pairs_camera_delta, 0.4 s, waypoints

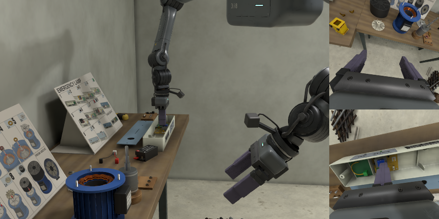R -9 58 1925, 2 97 23, -15 23 -96, 0. L 146 159 921, -69 64 35, 16 -33 93, 94. Base. Camera 1383, -2 -97 -23

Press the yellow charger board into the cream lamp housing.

R: position x=+0 y=+12 z=+3 rotation rx=-0.2 ry=-0.6 rz=+0.1 grip=+1 | L: position x=+0 y=+0 z=+0
